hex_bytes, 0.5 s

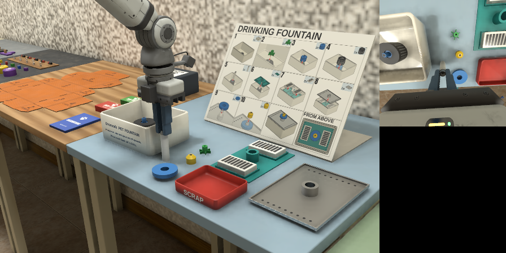R -82 361 912, -1 100 0, 72 1 -70, 14. Camera 444, -2 37 93, 100 6 0

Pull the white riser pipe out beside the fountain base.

8028007F4800800800BAF
